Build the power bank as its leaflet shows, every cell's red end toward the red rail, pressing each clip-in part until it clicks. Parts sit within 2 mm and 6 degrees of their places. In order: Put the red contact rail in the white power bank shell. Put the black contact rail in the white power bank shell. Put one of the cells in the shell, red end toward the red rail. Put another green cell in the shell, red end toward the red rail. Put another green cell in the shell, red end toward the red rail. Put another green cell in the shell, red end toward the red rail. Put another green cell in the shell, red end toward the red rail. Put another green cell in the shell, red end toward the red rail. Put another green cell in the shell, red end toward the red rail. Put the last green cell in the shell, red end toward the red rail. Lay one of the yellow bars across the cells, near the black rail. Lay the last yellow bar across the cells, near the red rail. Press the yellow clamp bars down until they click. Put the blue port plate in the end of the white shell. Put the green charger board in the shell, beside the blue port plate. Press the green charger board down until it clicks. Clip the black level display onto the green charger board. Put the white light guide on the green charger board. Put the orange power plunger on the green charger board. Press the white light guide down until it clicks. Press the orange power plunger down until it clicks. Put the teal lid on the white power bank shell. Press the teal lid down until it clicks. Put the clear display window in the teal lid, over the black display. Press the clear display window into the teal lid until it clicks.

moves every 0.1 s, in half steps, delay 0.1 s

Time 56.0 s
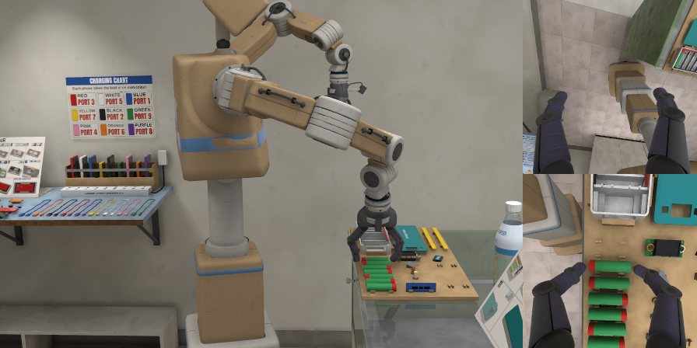C512 R567633627502595530600500493072t500455646i500544646e534541569 L561574762500600500516500401126t500575646i500426647e516486792

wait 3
R498496504
hold
R499496502
hold
hold
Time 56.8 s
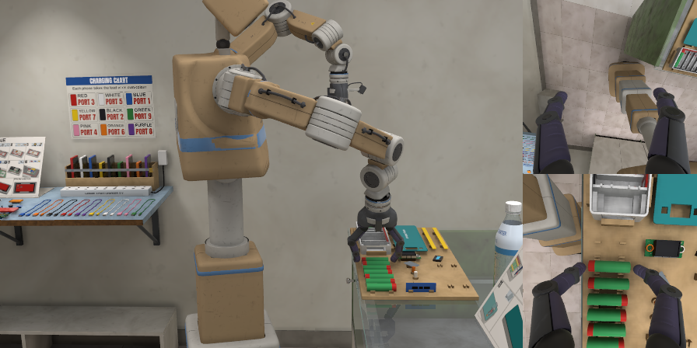C512 R567633627502595530600500492072t500455646i500544646e534541569 L561574762500600500516500401126t500575646i500426647e516486792

R496496503t500506500i500495500
Rt500510500
Rt500505500i500495500
Rt500505500i500495500
Rt500503500i500494500
Rt500507499i500488499
Rt500510498i500484498
hold
R497496501t500511498i500483497
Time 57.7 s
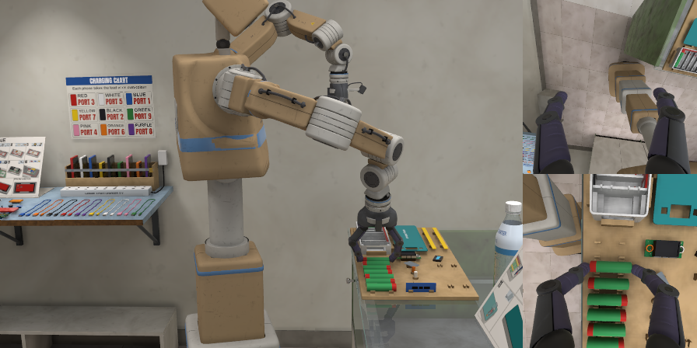C512 R567632628502595530600500493060t500463646i500539647e534541569 L561574762500600500516500401126t500575646i500426647e516486792

R497490501
R498480504
R498464513
R500452527500492500500
R502456550496462500500e548476543
